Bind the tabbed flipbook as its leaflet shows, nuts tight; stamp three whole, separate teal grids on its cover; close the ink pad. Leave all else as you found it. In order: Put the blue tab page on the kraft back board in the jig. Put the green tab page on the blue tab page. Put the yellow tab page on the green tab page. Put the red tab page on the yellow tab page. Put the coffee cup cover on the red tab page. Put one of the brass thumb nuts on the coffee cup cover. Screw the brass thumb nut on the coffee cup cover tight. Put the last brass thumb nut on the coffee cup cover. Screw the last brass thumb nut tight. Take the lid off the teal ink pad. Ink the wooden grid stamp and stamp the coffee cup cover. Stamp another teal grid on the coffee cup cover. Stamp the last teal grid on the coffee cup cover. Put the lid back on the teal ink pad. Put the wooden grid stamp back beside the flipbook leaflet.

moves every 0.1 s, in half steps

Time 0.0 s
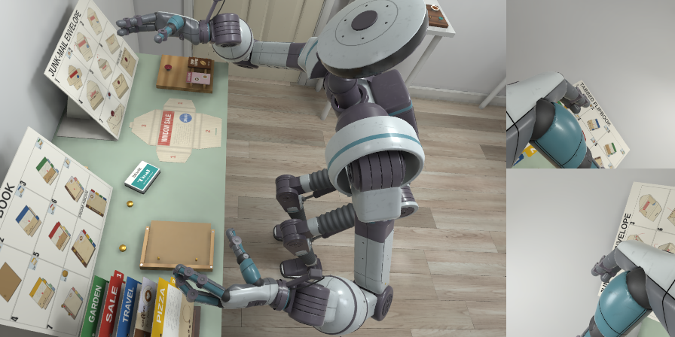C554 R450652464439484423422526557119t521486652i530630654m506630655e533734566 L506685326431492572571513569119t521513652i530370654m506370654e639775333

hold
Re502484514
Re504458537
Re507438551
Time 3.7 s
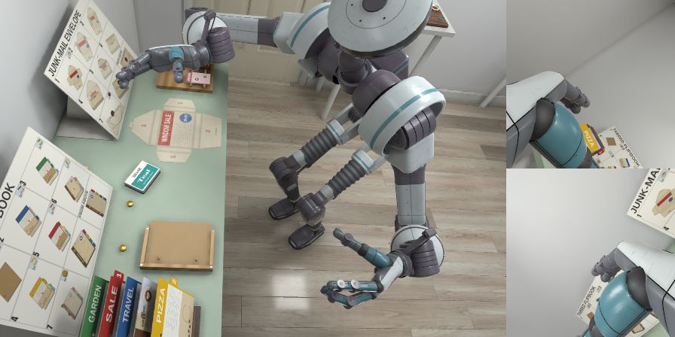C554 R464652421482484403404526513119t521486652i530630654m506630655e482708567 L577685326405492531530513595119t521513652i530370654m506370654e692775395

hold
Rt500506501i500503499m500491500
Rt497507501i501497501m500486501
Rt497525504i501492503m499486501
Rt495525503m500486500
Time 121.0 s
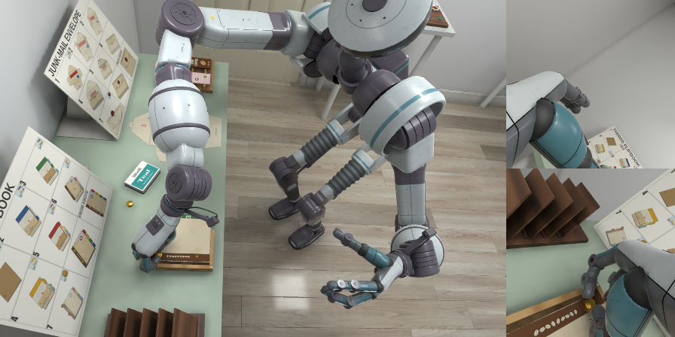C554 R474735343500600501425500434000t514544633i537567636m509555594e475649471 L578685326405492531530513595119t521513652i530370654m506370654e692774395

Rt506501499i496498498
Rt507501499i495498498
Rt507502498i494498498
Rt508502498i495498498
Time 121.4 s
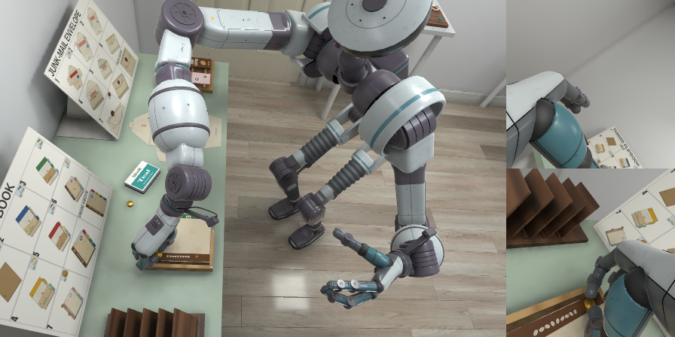C554 R474735343500600501425500434002t519540633i531570636m509555594e475649471 L577685326405492531530513595119t521513652i530370654m506370654e692774395

Rt507503498i495497498
Rt507503498
Ri499497498
Rt503498500i500503500
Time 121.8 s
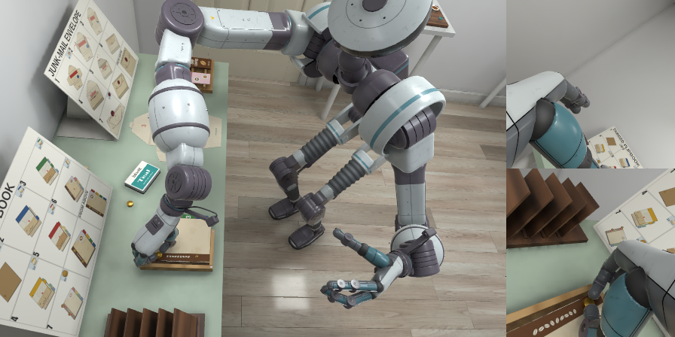C554 R474735343500600501425500434003t525539633i527570636m509555594e475649471 L577685326405492531530513595119t521513652i530370654m506370654e692774395

Rt501496500i499506500
Rt499496500i500505500
Rt494498500i504502500
Rt489501500i510498500
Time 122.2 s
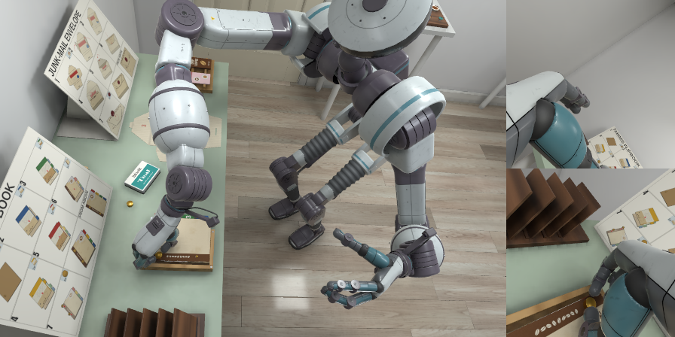C554 R474736343500600501425500433009t522536633i529576636m509555594e475649471 L578685326405492531530513595119t521513652i530370654m506370654e692774395

Rt487504500i512495500
Rt491505500i508495500
Rt497505500i502494499
Rt503506500i497494499
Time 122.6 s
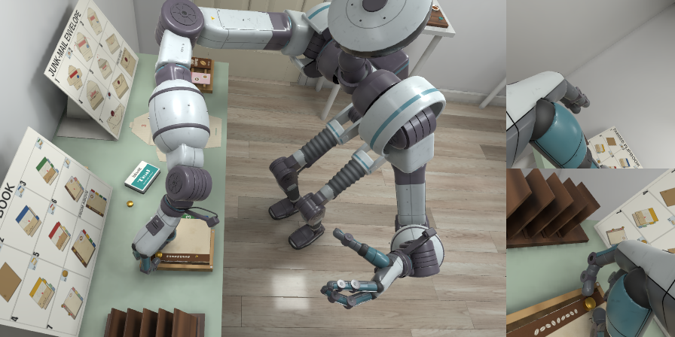C554 R474735343500600501425500433000t511541633i539569635m509555594e475649471 L578685326405492531530513595119t521513652i530370654m506370654e692774395

Rt505507499i496493498
Rt505504500
Rt504503499i497497499
Rt505502499i496498499
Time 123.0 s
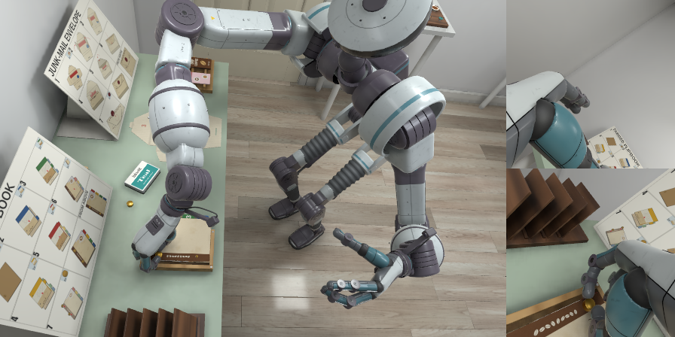C554 R474735343500600501425500434000t514543634i536567636m509555594e475649471 L578685326405492531530513595119t521513652i530370654m506370654e692774395

Rt506501498i495499498
Rt507501498i495499498
Rt508502498i495498498
Rt508503498i496498498
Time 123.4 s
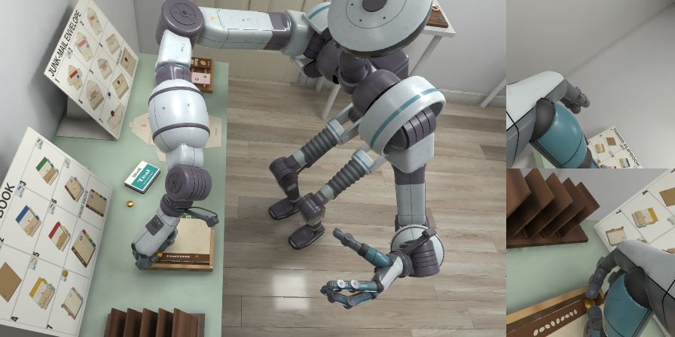C554 R474735343500600501425500434002t520540633i530570636m509555594e475649471 L577685326405492531530513595119t521513652i530370654m506370654e692774395

Rt507504498i497497498
Rt506504498
Rt503498500i499502500
Rt502497500i499505500
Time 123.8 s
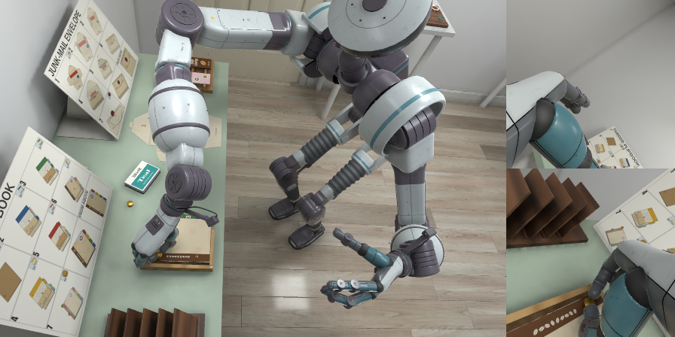C554 R474735343500600501425500434004t525539633i527572636m509555594e475649471 L577685326405492531530513595119t521513652i530370654m506370654e692774395

Rt501496500i499505500
Rt497498500i503503500
Rt491500500i508499500
Rt487503500i512496500
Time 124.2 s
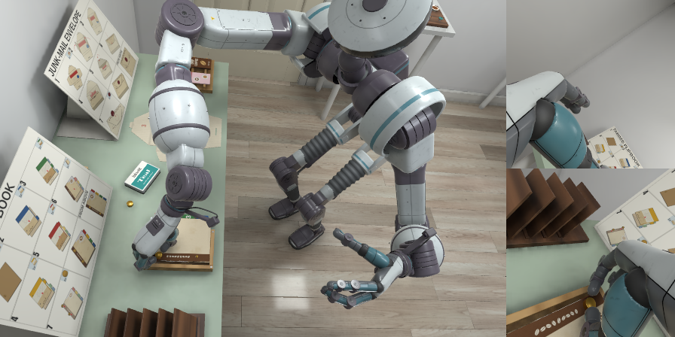C554 R474735343500600501425500433008t520537633i533575636m509555594e475649471 L578685326405492531530513595119t521513652i530370654m506370654e692774395

Rt488504500i509495500
Rt494505500i504495499
Rt501506500i499494499
Rt505507499i496493498
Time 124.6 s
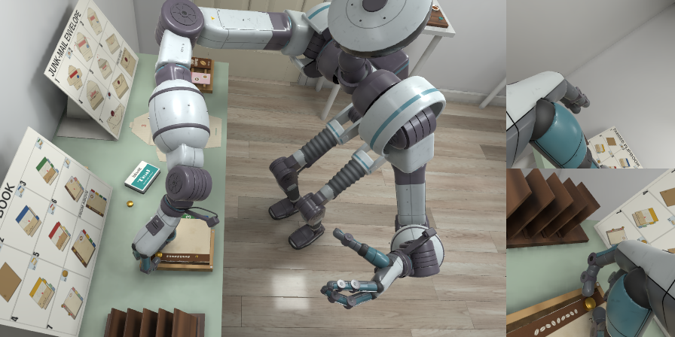C554 R474735343500600501425500433000t513543633i538568635m509555594e475649471 L578685326405492531530513595119t521513652i530370654m506370654e692774395

Rt505505500
Rt504502500i497497499
Rt505502499i497497499
Rt506501498i496498498
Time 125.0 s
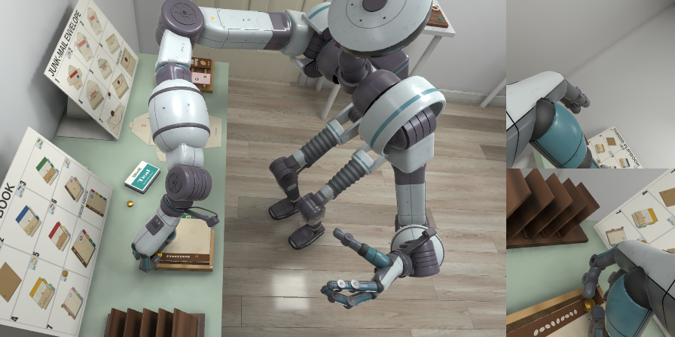C554 R474735343500600501425500434000t515543634i536568636m509555594e475649471 L578685326405492531530513595119t521513652i530370654m506370654e692774395

Rt507501498i495498498
Rt508502498i495498498
Rt508503498i495498498
Rt507503498i496497498
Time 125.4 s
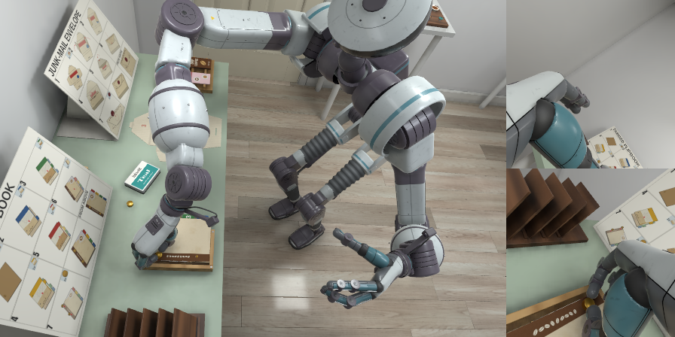C554 R474735343500600501425500434002t522540633i529570636m509555594e475649471 L577685326405492531530513595119t521513652i530370654m506370654e692774395

Rt506504498
Rt503499500i498501500
Rt502497500i499504500
Rt502496500i499506500
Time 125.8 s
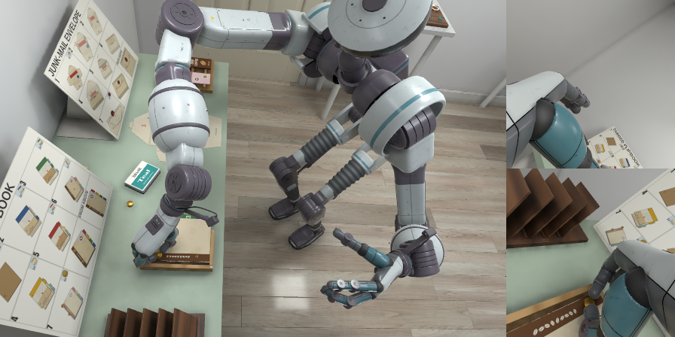C554 R474735343500600501425500433005t525538633i527573636m509555594e475649471 L578685326405492531530513595119t521513652i530370654m506370654e692774395

Rt499497500i501504500
Rt494499500i506501500
Rt488501500i510497500
Rt487504500i511495500
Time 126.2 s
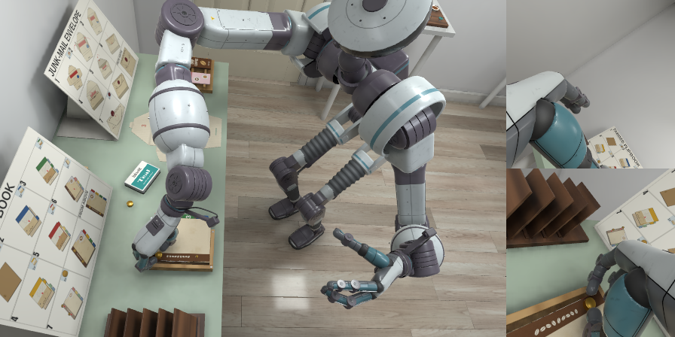C554 R474735343500600501425500433007t517537633i535574636m509555594e475649471 L578685326405492531530513595119t521513652i530370654m506370654e692774395

Rt491505500i506495499
Rt498506500i501494499
Rt504506500i497493499
Rt505506499i496493499
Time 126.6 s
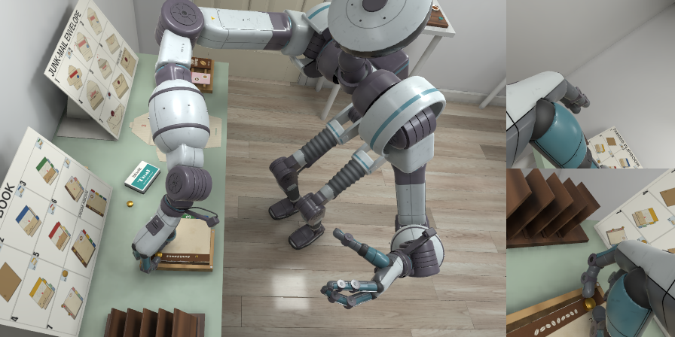C554 R474735343500600501425500433000t513544633i537566635m509555594e475649471 L578685326405492531530513595119t521513652i530370654m506370654e692774395

Rt505503500i497496499
Rt505502499i497498498
Ri496498498
Rt506501498i495498498
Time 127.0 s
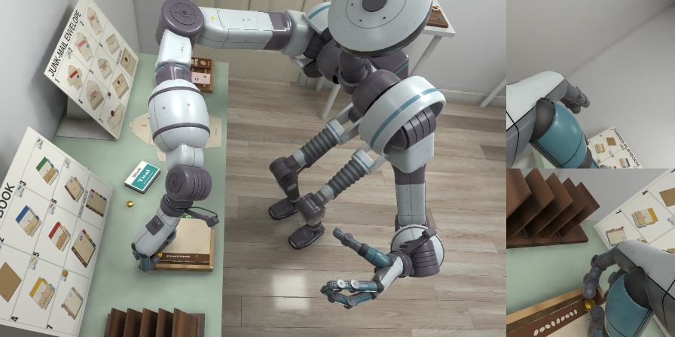C554 R474735343500600501425500434000t515542634i534568636m509555594e475649471 L578685326405492531530513595119t521513652i530370654m506370654e692774395

Rt507502498i495498498
Rt508502498i495498498
Rt508503498i496498498
Rt507503498
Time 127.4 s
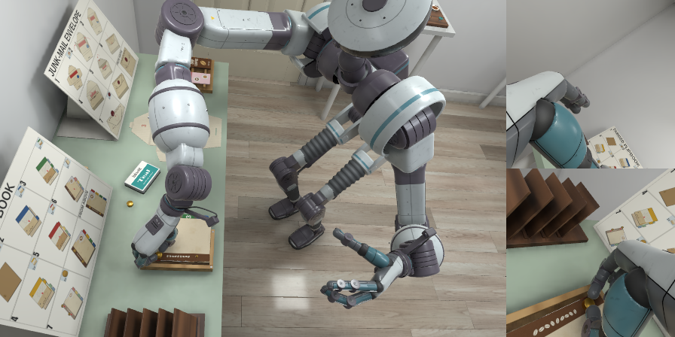C554 R474735343500600501425500434003t522539633i528570636m509555594e475649471 L577685326405492531530513595119t521513652i530370654m506370654e692774395

hold
Rt502498500i499502500
Rt502497500i499505500
Rt501497500i500505500
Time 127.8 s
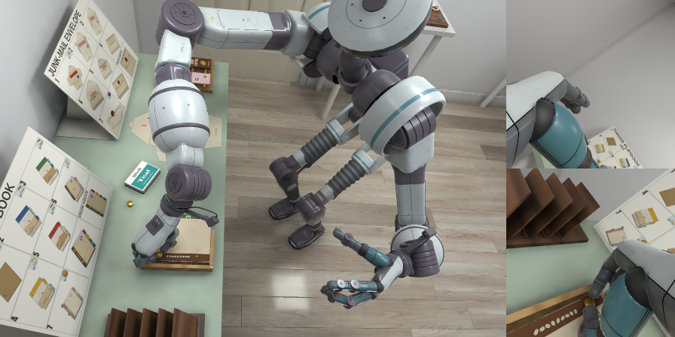C554 R474735343500600501425500433007t525537633i527574636m509555594e475649471 L578685326405492531530513595119t521513652i530370654m506370654e692774395

Rt496498500i504503500
Rt490500500i509499500
Rt486503500i511496500
Rt490504500i508495500
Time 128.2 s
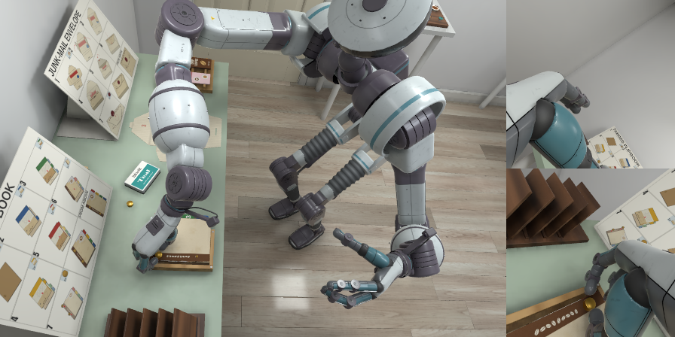C554 R474735343500600501425500433005t514538633i537573636m509555594e475649471 L578685326405492531530513595119t521513652i530370654m506370654e692774395

Rt496505500i503495500
Rt502506500i498494499
Rt505507499i496493498
Rt505505499
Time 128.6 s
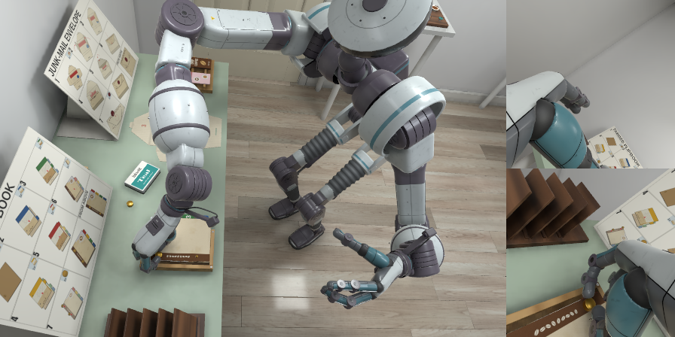C554 R474735343500600501425500434000t513544633i537567635m509555594e475649471 L578685326405492531530513595119t521513652i530370654m506370654e692774395

Rt504503499i497497499
Rt505502499
Rt506501498i496498498
Rt507501498i495498498
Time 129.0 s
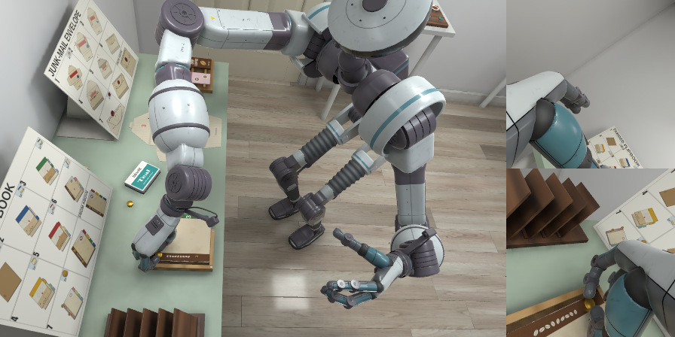C554 R474735343500600501425500434000t516541634i534568636m509555594e475649471 L577685326405492531530513595119t521513652i530370654m506370654e692774395

Rt508502498i495498498
Rt508503498i495498498
Rt507504498i496497498
Rt506504498i498497498
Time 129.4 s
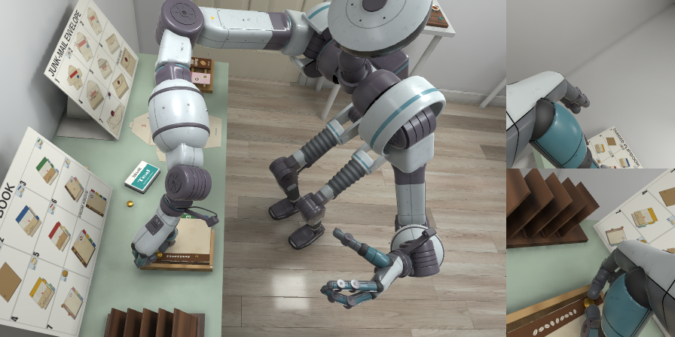C554 R474735343500600501425500434003t523540633i527570636m509555594e475649471 L577685326405492531530513595119t521513652i530370654m506370654e692774395

Rt503499500i499501500
Rt502497500i499504500
Rt502496500i499506500
Rt498497500i501504500
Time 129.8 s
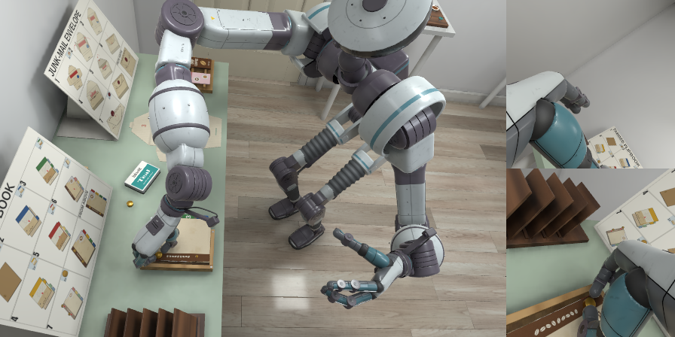C554 R474735343500600501425500433008t526537633i527575636m509555594e475649471 L578685326405492531530513595119t521513652i530370654m506370654e692774395

Rt492499500i507501500
Rt487502500i511497500
Rt488504500i511495500
Rt493505500i505494500
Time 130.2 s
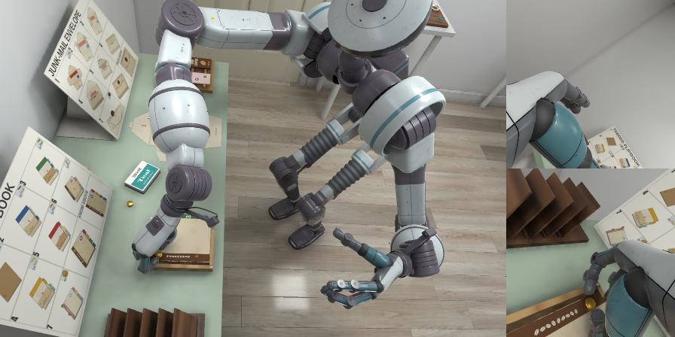C554 R474735343500600501425500433004t512539633i539572636m509555594e475649471 L578685326405492531530513595119t521513652i530370654m506370654e692774395

Rt500506500i500494499
Rt504507499i496493498
Rt505506499i496494498
Rt504503499
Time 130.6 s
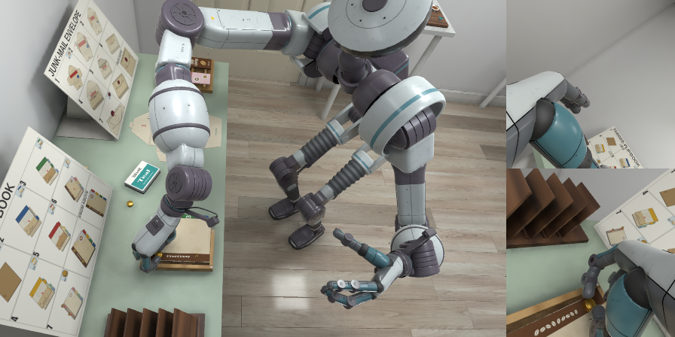C554 R474735343500600501425500433000t513544633i537567635m509555594e475649471 L578685326405492531530513595119t521513652i530370654m506370654e692774395

Rt505502499i497497499
Rt506501499i496498498
Rt507501498i495498498
Rt507502498i495498498
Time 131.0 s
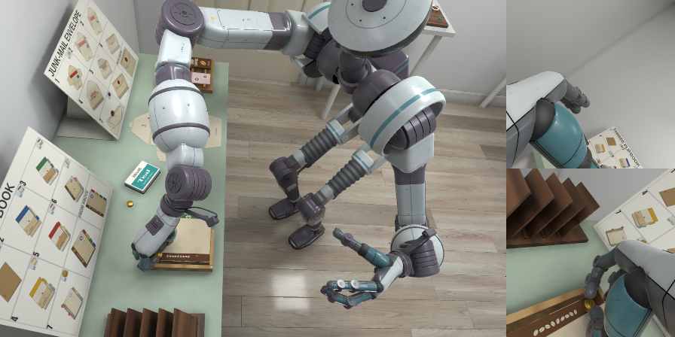C554 R474735343500600501425500434001t517541633i533569636m509555594e475649471 L577685326405492531530513595119t521513652i530370654m506370654e692774395

Rt507502498i495498498
Rt508503498i496498498
hold
Rt505504498
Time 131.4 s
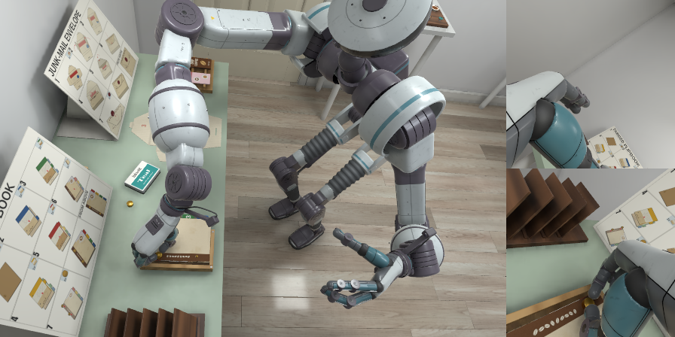C554 R474735343500600501425500434003t524539633i528571636m509555594e475649471 L577685326405492531530513595119t521513652i530370654m506370654e692774395

Rt502498500i499503500
Rt502496500i499506500
Rt500496500i500505500
Rt495498500i505502500
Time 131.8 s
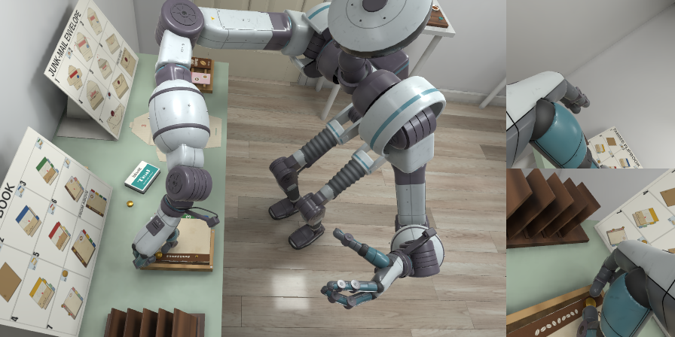C554 R474735343500600501425500433009t525536633i527576635m509555594e475649471 L578685326405492531530513595119t521513652i530370654m506370654e692774395

Rt489501500i510498500
Rt487504500i511495500
Rt491505500i507495500
Rt497505500i502494500
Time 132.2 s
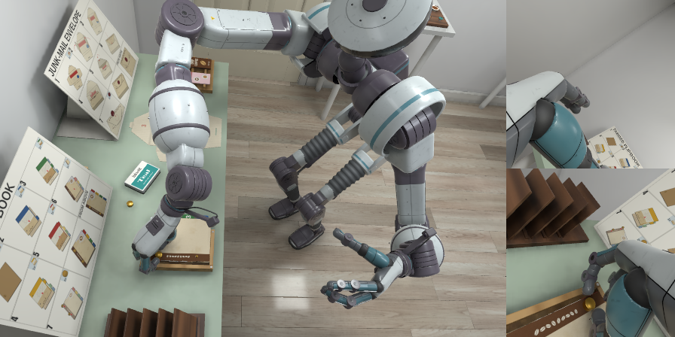C554 R474735343500600501425500433002t512540633i539571636m509555594e475649471 L578685326405492531530513595119t521513652i530370654m506370654e692774395

Rt502506500i497494499
Rt505507499i496493498
Rt505504499
Ri497497499
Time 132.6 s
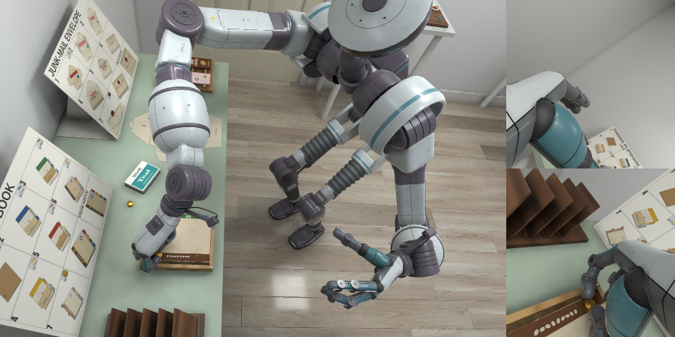C554 R474735343500600501425500434000t514543633i537566635m509555594e475649471 L578685326405492531530513595119t521513652i530370654m506370654e692774395

Rt505502499i496498499
Rt506502498i495499498
Rt507502498i495499498
Rt508502498i495498498
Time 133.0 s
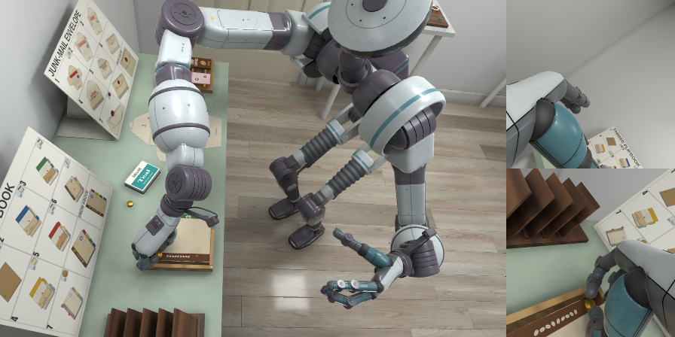C554 R474735343500600501425500434002t518540634i531570636m509555594e475649471 L578685326405492531530513595119t521513652i530370654m506370654e692774395

Rt508503498i496497498
Rt507503498i497497498
Rt506504498
Rt503498500i499502500
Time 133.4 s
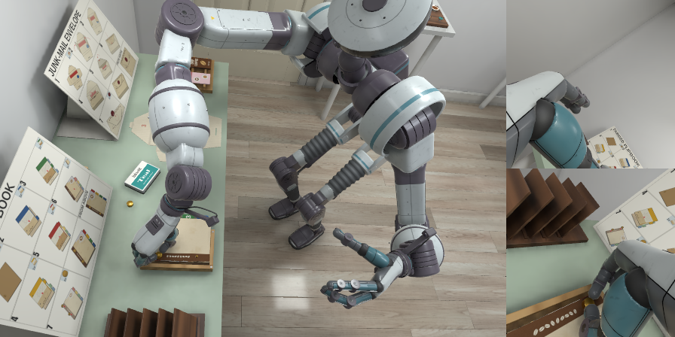C554 R474735343500600501425500434003t525539633i527571636m509555594e475649471 L578685326405492531530513595119t521513652i530370654m506370654e692774395

Rt502497500i499505500
Rt501496500
Rt497498500i503503500
Rt491500500i508500500
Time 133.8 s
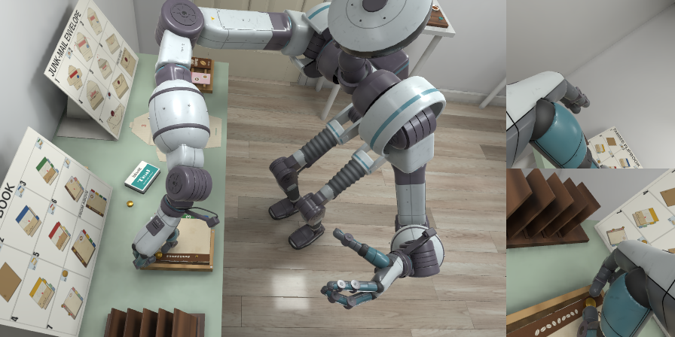C554 R474736343500600501425500433009t524536633i529575636m509555594e475649471 L578685326405492531530513595119t521513652i530370654m506370654e692774395

Rt487502500i512496500
Rt488504500i509495500
Rt494505500i504494500
Rt501506500i499494499
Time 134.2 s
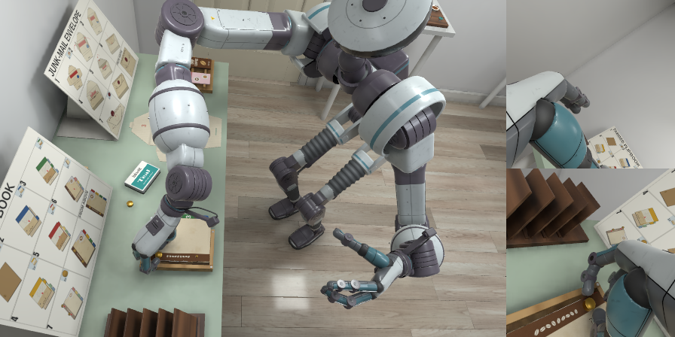C554 R474735343500600501425500433001t511541633i539569636m509555594e475649471 L578685326405492531530513595119t521513652i530370654m506370654e692774395

Rt504507499i496493498
Rt505505499i496495498
hold
Rt505502499i497497498
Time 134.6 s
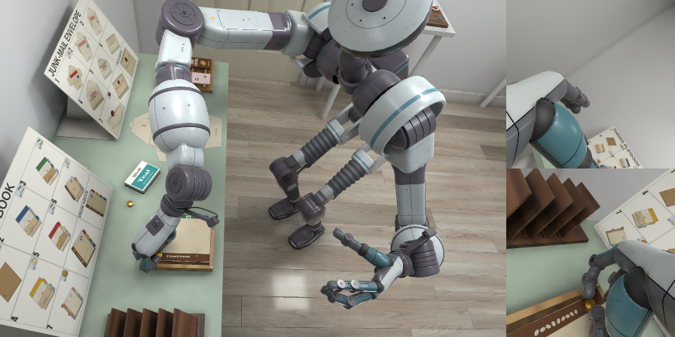C554 R474735343500600501425500434000t514543633i536567636m509555594e475649471 L578685326405492531530513595119t521513652i530370654m506370654e692774395

Rt506501499i496498498
Rt507501498i495498498
Rt508502498i495498498
Rt507502498i495498498
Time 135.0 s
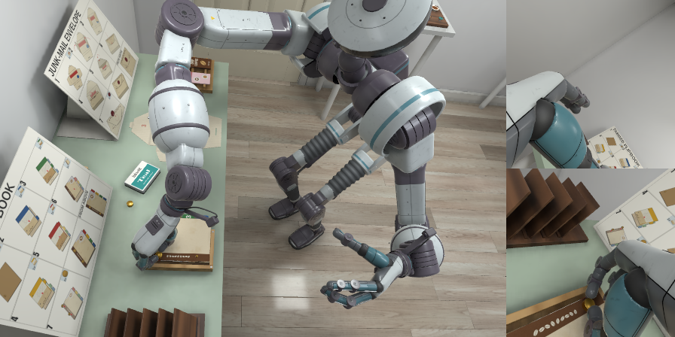C554 R474735343500600501425500434002t520540633i531570636m509555594e475649471 L577685326405492531530513595119t521513652i530370654m506370654e692774395

Rt507503498i496498498
Rt506503498
Rt503499500i498501500
Rt502497500i499504500
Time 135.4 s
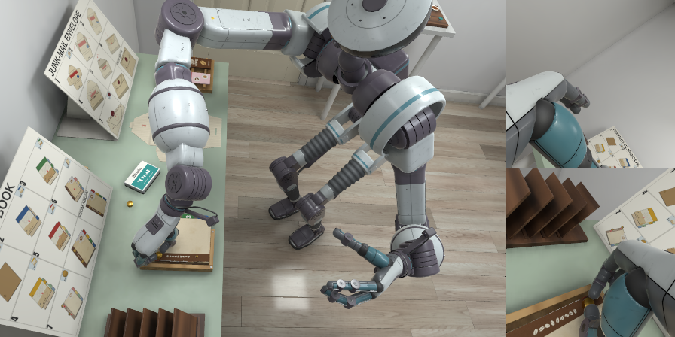C554 R474735343500600501425500434003t524539633i527571636m509555594e475649471 L578685326405492531530513595119t521513652i530370654m506370654e692774395

Rt502496500i499506500
Rt499497500i501504500
Rt494499500i506501500
Rt488501500i510497500
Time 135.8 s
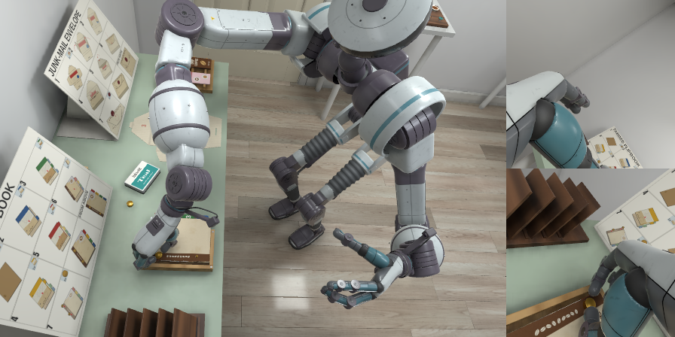C554 R474735343500600501425500433009t522536633i531575636m509555594e475649471 L578685326405492531530513595119t521513652i530370654m506370654e692774395

Rt487504500i511495500
Rt491505500i506495500
Rt498506500i501494499
Rt504507499i497493498
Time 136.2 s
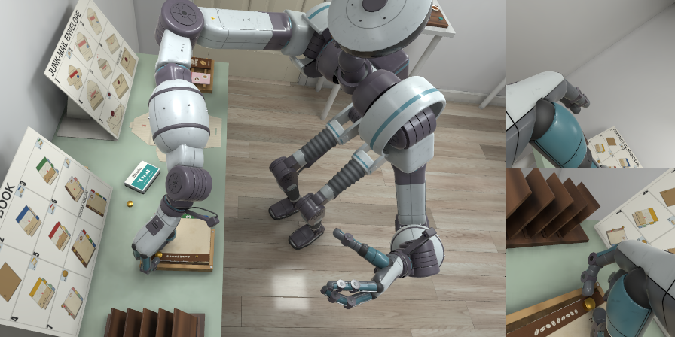C554 R474735343500600501425500433000t512542633i538568635m509555594e475649471 L578685326405492531530513595119t521513652i530370654m506370654e692774395

Rt505506499i496493498
Rt505503499i497496499
Ri497498499
Rt505502499i496498499
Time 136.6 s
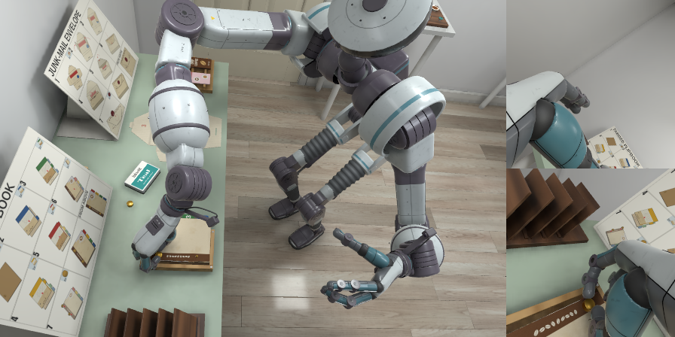C554 R474735343500600501425500434000t514543633i536567635m509555594e475649471 L578685326405492531530513595119t521513652i530370654m506370654e692774395

Rt506502499i495499499
Rt507502498i495499498
Rt508502498i495498498
Rt508503498i496497498
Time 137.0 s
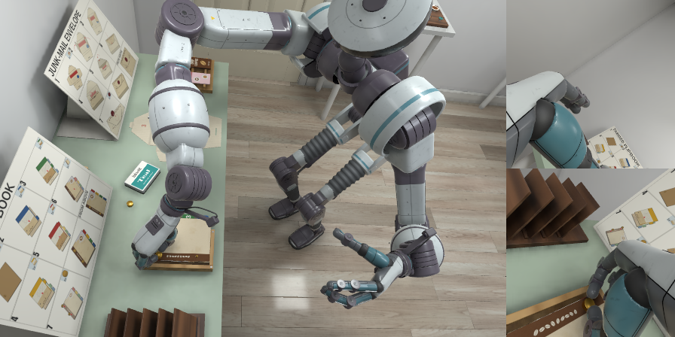C554 R474735343500600501425500434002t520540634i529570636m509555594e475649471 L577685326405492531530513595119t521513652i530370654m506370654e692774395

Rt507503498i497497498
Rt506504498
Rt502498500i499502500
Rt502497499i499505500
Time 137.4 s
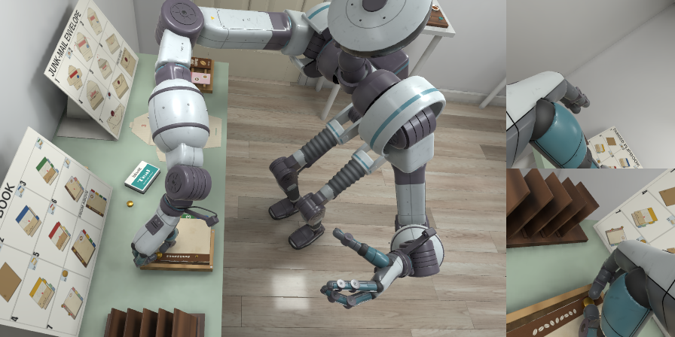C554 R474735343500600501425500434004t525539633i527571635m509555594e475649471 L577685326405492531530513595119t521513652i530370654m506370654e692774395

Rt501496499
Rt496498500i504503500
Rt490500501i509499500
Rt487503501i512496500
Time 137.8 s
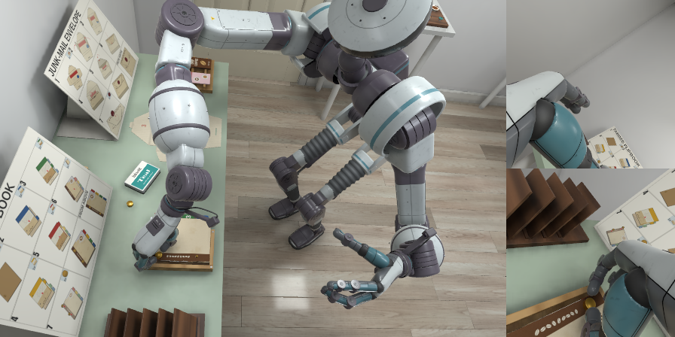C554 R474735343500600501425500433008t519537633i533574636m509555594e475649471 L578685326405492531530513595119t521513652i530370654m506370654e692774395

Rt489505500i508495500
Rt496505500i503495500
Rt501506499i498494499
Rt505507499i496493498
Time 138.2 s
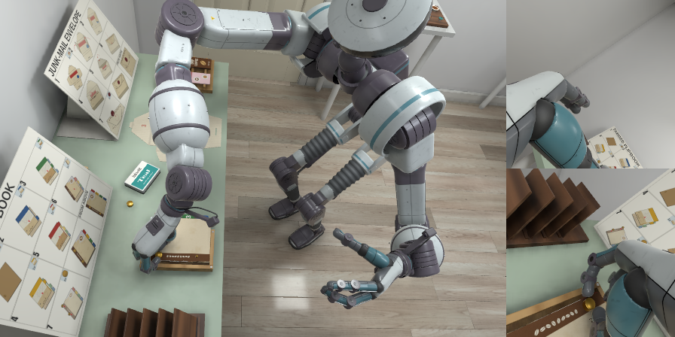C554 R474735343500600501425500433000t513543633i538567635m509555594e475649471 L578685326405492531530513595119t521513652i530370654m506370654e692774395

Rt505505499
Rt504502500i497497499
Rt505502499i496498498
Rt506501499i496498498
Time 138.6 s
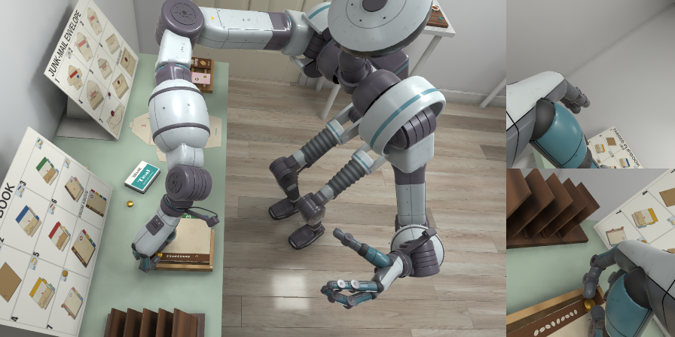C554 R474735343500600501425500434000t515542634i535568636m509555594e475649471 L578685326405492531530513595119t521513652i530370654m506370654e692774395

Rt507501498i495498498
Rt508502498i495498498
Rt508502498i495498498
Rt507503498
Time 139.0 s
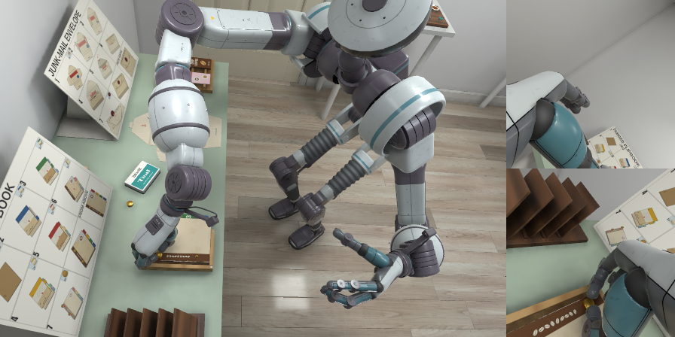C554 R474735343500600501425500434002t521540633i530570636m509555594e475649471 L577685326405492531530513595119t521513652i530370654m506370654e692774395

Rt506504498i498497498
Rt503499500i498502500
Rt503497500i499504500
Rt501496500i499505500
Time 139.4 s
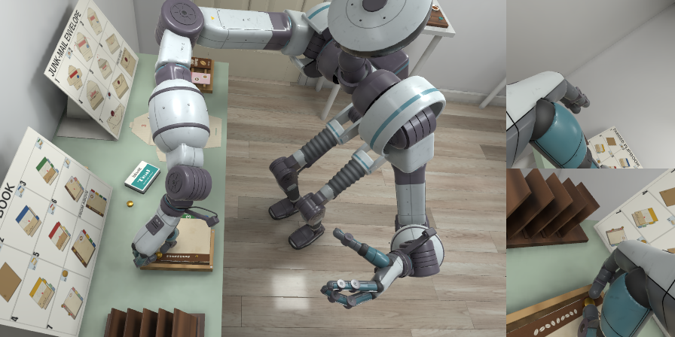C554 R474735343500600501425500433006t526538633i527573636m509555594e475649471 L578685326405492531530513595119t521513652i530370654m506370654e692774395

Rt498497500i502504500
Rt492499500i507501500
Rt487502500i511497500
Rt487504500i510495500
